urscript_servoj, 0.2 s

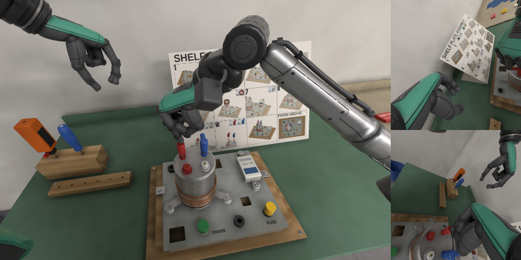R joints 79 11 -58 105 77 -83 0, 377 136 246, 1 2 -100, 10 100 3, 0, tips 21 44 80, 18 44 123, 6 44 74, -10 40 66, -22 39 59. L joints 58 86 -17 117 96 -84 12, 429 331 334, 0 -1 -100, -94 34 0, 26, tips 15 -26 124, 24 -67 125, 6 -67 125, -10 -40 66, -21 -40 59. Torso joints 235. Base. Head 16 34. Camera 141 24 495, 71 23 -66, 27 -96 -4
servoj([1.3740, 0.1975, -1.0082, 1.8343, 1.3420, -1.4446, 0.0043]) # right
rq_move(255) # right
set_thumb([0.021, 0.044, 0.080]) # right
set_index([0.018, 0.044, 0.123]) # right
set_middle([0.006, 0.044, 0.074]) # right
set_ring([-0.010, 0.040, 0.066]) # right
set_little([-0.022, 0.039, 0.059]) # right
servoj([1.0164, 1.4938, -0.3027, 2.0412, 1.6780, -1.4741, 0.2037]) # left
rq_move(186) # left
set_thumb([0.015, -0.026, 0.124]) # left
set_index([0.024, -0.067, 0.125]) # left
set_middle([0.006, -0.067, 0.125]) # left
set_ring([-0.010, -0.040, 0.066]) # left
set_little([-0.021, -0.040, 0.059]) # left
set_torso([0.235])
set_base([0.000, 0.000, 0.0000])
set_head([0.2801, 0.5951])

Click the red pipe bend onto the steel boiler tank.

servoj([1.3500, 0.2087, -1.0350, 1.8366, 1.3259, -1.4394, -0.0082]) # right
rq_move(254) # right
set_thumb([0.022, 0.045, 0.081]) # right
set_index([0.016, 0.053, 0.126]) # right
servoj([1.0259, 1.4759, -0.3030, 2.0325, 1.6675, -1.4902, 0.2030]) # left
set_torso([0.234])
set_head([0.2818, 0.5946])
